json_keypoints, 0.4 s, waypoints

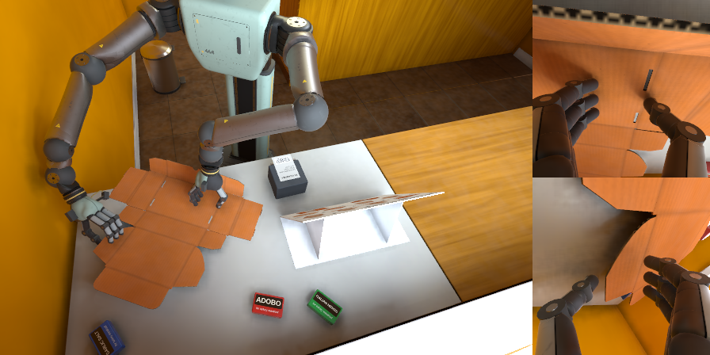R 797 -149 828, 38 63 -68, -34 78 53, 60, tips 0 -40 145, 23 38 146, 0 38 146, -23 37 146. L 554 90 803, 26 -5 -96, -3 100 -6, 60, tips 0 39 145, 23 -38 145, 0 -38 146, -23 -38 147. Base. Camera 987 420 1713, -55 -15 -82, -32 95 4
{"right": {"points": [751.6, -224.2, 909.7, 810.4, -179.8, 806.9, 783.5, -117.6, 849.7], "thumb": [0.0, -40.0, 144.9], "index": [23.0, 37.6, 146.1], "middle": [0.0, 37.7, 146.3], "ring": [-23.0, 37.4, 146.2]}, "left": {"points": [522.0, 96.6, 918.9, 552.3, 130.1, 800.7, 554.8, 50.3, 805.8], "thumb": [0.0, 39.4, 144.5], "index": [23.0, -37.7, 145.1], "middle": [0.0, -38.3, 146.3], "ring": [-23.0, -37.8, 146.5]}, "base": [0.0, 0.0, 0.000]}

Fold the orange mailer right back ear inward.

{"right": {"points": [754.2, -203.9, 904.6, 811.4, -152.4, 804.3, 783.2, -93.4, 850.5], "thumb": [0.0, -40.4, 145.5], "index": [23.0, 37.7, 146.0], "middle": [0.0, 38.1, 146.3], "ring": [-23.0, 37.8, 146.2]}, "left": {"points": [521.3, 97.2, 905.7, 551.3, 132.2, 788.0, 553.8, 52.8, 791.9], "thumb": [0.0, 39.5, 144.6], "index": [23.0, -38.1, 147.0], "middle": [0.0, -39.1, 146.8], "ring": [-23.0, -37.5, 146.5]}}
